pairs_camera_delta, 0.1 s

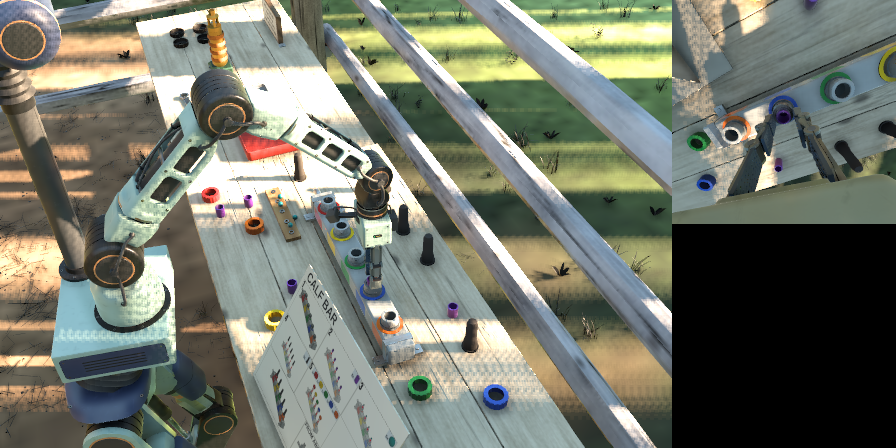R 82 109 1633, 4 75 65, -19 -64 75, 33. Base. Camera 1268, -5 -75 -65

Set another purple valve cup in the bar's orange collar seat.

position x=+0 y=-3 z=-3
